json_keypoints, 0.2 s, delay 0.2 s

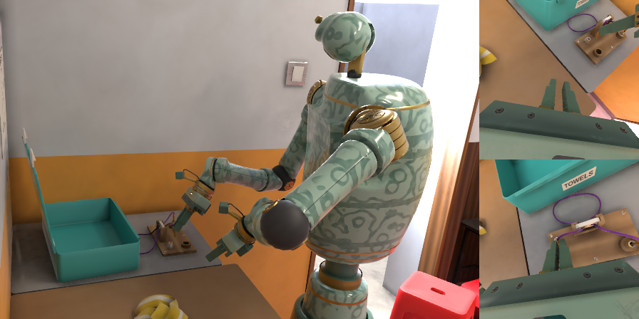R 491 -95 76, 52 24 -82, 28 -95 -11, 4. L 384 77 80, 58 -34 -74, -50 -87 1, 14. Base. Camera 440 1208 695, -9 -95 -29, -99 6 9
{"right": {"points": [428.0, -123.9, 173.9, 487.2, -83.2, 77.0, 493.8, -106.1, 74.4]}, "left": {"points": [314.2, 118.0, 168.4, 375.8, 62.6, 79.9, 392.6, 92.2, 79.7]}, "base": [0.0, 0.0, 0.000]}

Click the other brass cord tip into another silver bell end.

{"right": {"points": [418.3, -110.4, 154.3, 493.9, -72.4, 68.7, 500.6, -91.3, 68.5]}, "left": {"points": [314.2, 117.7, 168.4, 375.8, 62.4, 79.8, 392.6, 92.0, 79.6]}, "base": [0.1, -0.1, 0.000]}
